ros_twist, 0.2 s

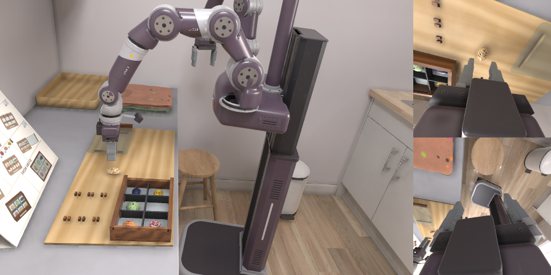R 237 -378 1075, 0 0 -100, -83 -56 0, 94. L 464 258 893, 0 0 -100, 26 -96 0, 37. Base. Camera 118 1144 1488, 3 -88 -47, -99 -10 12

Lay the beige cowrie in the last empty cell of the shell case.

right_twist: {linear: {x: 0.000, y: 0.000, z: 0.000}, angular: {x: 0.00, y: 0.00, z: 0.00}}
right_gripper: {position: 0.094}
left_twist: {linear: {x: 0.008, y: -0.003, z: -0.003}, angular: {x: -0.02, y: -0.01, z: -0.09}}
left_gripper: {position: 0.037}
cmd_vel: {linear: {x: 0.000, y: 0.000}, angular: {z: 0.00}}
